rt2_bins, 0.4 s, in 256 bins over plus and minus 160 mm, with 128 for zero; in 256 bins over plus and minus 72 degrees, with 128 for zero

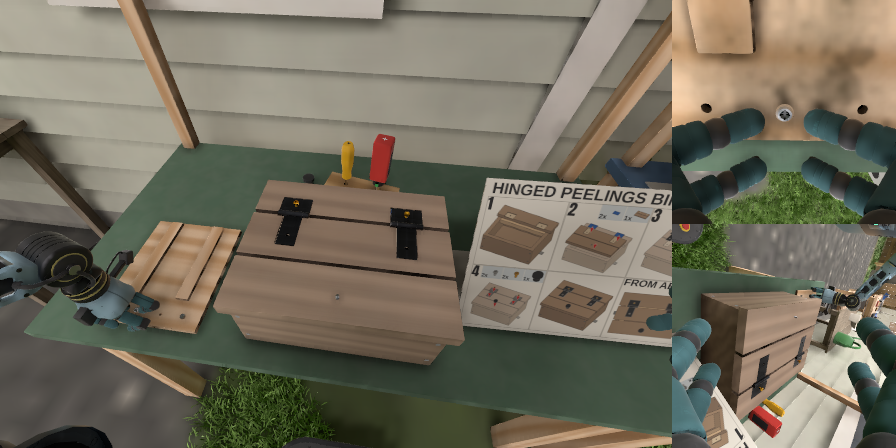R 273 -289 320, -8 82 -57, -20 54 82, 99, tips 19 -58 131, 19 58 131, -19 58 131, -19 -58 131. L 315 454 -2, 0 0 -100, 0 -100 0, 21, tips 19 19 109, 19 -19 109, -19 -19 109, -19 20 109. Base. Head 8 49. Camera 129 11 582, 65 9 -76, 14 -99 0

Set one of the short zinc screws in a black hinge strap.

0 128 128 128 128 128 128 27 128 128 128 128 128 128 128 128 128 128 128 128 128 128 128 128 128 128 230 128 124 128 128 132 128 128 132 128 128 125 128 128 128 128 128 128
